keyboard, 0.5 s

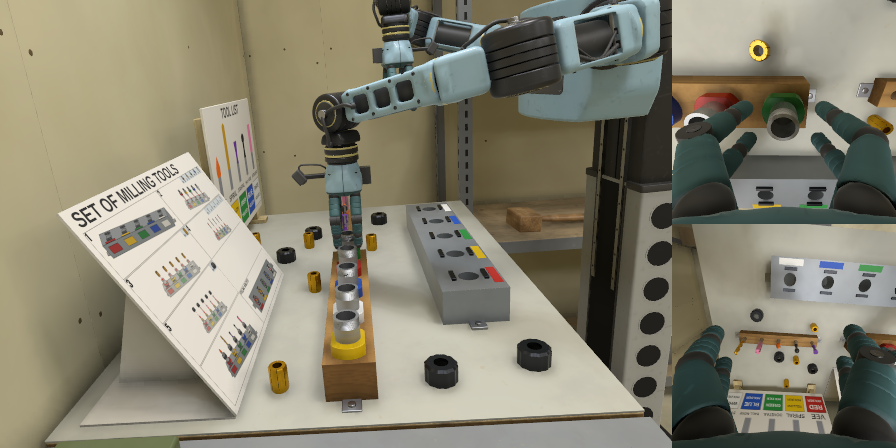R 137 71 1118, 0 100 0, 5 0 -100, 112, tips 19 -66 131, 19 66 131, -19 66 131, -19 -66 131. L -2 279 846, 0 100 0, 3 0 100, 59, tips 19 38 132, 19 -38 131, -19 -38 131, -19 38 131. Base. Camera 376, -3 29 96, 100 9 0

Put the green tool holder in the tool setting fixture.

L> a1 f26 x18 thumb 0 -6 0 index 0 5 0 middle 0 5 0 ring 0 -5 0
